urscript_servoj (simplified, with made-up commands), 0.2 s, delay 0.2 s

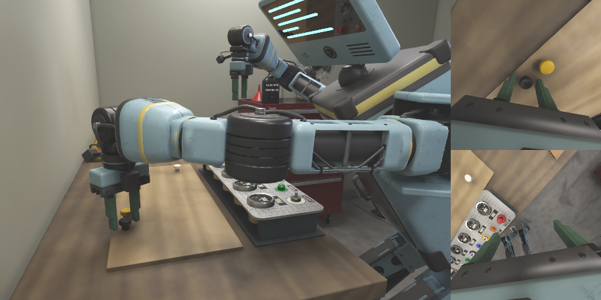R joints 157 58 -87 102 -65 115 -117, 447 -324 1078, 0 0 -100, -22 -98 0, 110. L joints 128 28 -92 59 93 -91 -3, 668 244 852, 0 -1 -100, -57 -82 0, 42. Torso joints 297. Base. Camera 398 831 1152, 9 -97 -24, -100 -9 0
right: servoj([2.7391, 1.0040, -1.5268, 1.7776, -1.1326, 2.0086, -2.0411])
right: rq_move(0)
left: servoj([2.2255, 0.4817, -1.5988, 1.0306, 1.6215, -1.5936, -0.0573])
left: rq_move(159)
set_torso([0.297])
set_base([0.000, 0.000, 0.0000])

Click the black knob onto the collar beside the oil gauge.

left: servoj([2.2245, 0.4807, -1.5989, 1.0285, 1.6210, -1.5935, -0.0585])
left: rq_move(251)
set_base([0.000, 0.000, -0.0002])
